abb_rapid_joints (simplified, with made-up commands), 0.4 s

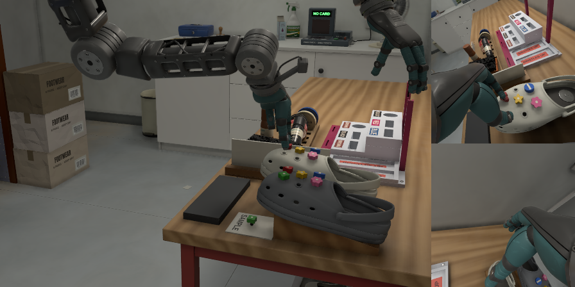R joints -59 145 26 113 -84 73 2, 434 -333 284, 14 4 -99, -49 -87 -10, 96, tips 15 -12 123, 21 106 124, 4 106 125, -13 107 122. L joints 25 4 -82 97 -7 -92 103, 328 -138 146, -4 -22 -97, -96 -28 10, 17, tips 15 -23 124, 16 -66 123, 7 -44 74, -10 -40 66. Torso joints 552. Base. Camera -620 -507 476, 82 47 -32, 50 -87 0
T_ROB_R: MoveAbsJ [-58.5,144.6,26.1,112.6,-84.1,72.7,2.4], v10, fine, tool0;
T_ROB_R: g_MoveTo 96.0;
T_ROB_R: Set_thumb [14.9,-12.0,123.1];
T_ROB_R: Set_index [21.1,105.6,124.2];
T_ROB_R: Set_middle [3.9,106.3,125.3];
T_ROB_R: Set_ring [-12.6,106.7,121.6];
T_ROB_L: MoveAbsJ [24.9,4.0,-82.0,97.3,-7.1,-91.6,102.5], v10, fine, tool0;
T_ROB_L: g_MoveTo 17.3;
T_ROB_L: Set_thumb [15.3,-22.6,124.2];
T_ROB_L: Set_index [16.1,-66.3,123.1];
T_ROB_L: Set_middle [6.6,-43.6,74.3];
T_ROB_L: Set_ring [-9.9,-40.0,65.7];
Set_torso [551.7];
Set_base [0.0,0.0,0.0];

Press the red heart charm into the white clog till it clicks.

T_ROB_R: MoveAbsJ [-58.4,144.6,26.1,112.7,-84.0,72.8,2.4], v10, fine, tool0;
T_ROB_L: MoveAbsJ [26.1,3.6,-80.8,99.7,-4.4,-94.5,101.2], v50, fine, tool0;
T_ROB_L: g_MoveTo 21.3;
T_ROB_L: Set_thumb [15.3,-22.5,124.2];
T_ROB_L: Set_index [15.1,-72.6,125.4];
T_ROB_L: Set_middle [6.5,-43.7,73.7];
T_ROB_L: Set_ring [-10.0,-40.0,65.8];
Set_base [-0.3,0.0,0.0];
